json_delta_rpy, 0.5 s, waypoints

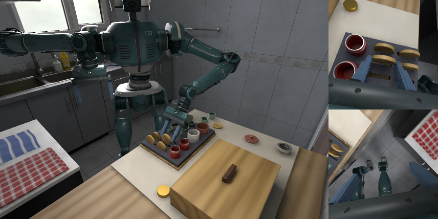R 367 -200 245, 0 0 -100, -1 -100 0, 110. L 460 68 67, 36 -52 -77, -82 -57 0, 48. Base. Camera 1050 -77 534, -86 19 -48, 23 97 -3

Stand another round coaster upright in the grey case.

{"right": {"position": {"x": 0.1, "y": -0.1, "z": 0.0}}, "left": {"position": {"x": 0.2, "y": 0.2, "z": -10.7}, "rotation": {"roll": 0.2, "pitch": 0.1, "yaw": 0.0}, "grip": 0.38}, "base": {"forward": 0.0, "left": -0.1, "turn_left": 0.0}}
